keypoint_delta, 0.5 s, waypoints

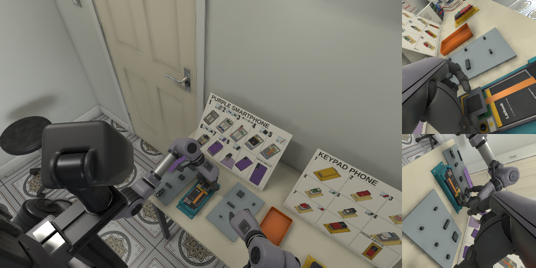R 163 879 320, 35 82 46, -72 -8 69, 72, tips 15 -13 123, 26 105 125, 5 44 74, -11 40 66, -27 38 59. L 37 982 527, 2 100 -2, -86 2 51, 23, tips 15 -20 109, 23 -71 109, 5 -45 65, -12 -42 57, -28 -39 52. Base. Camera 1021, 0 76 64, 100 -1 0

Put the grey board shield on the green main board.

R500500500497500503503500497t501501500i500500500m500500500r500500500l500500500 L503509501508500490481501505t501495499i500505498m500500500r500500500l500500500 B500500500
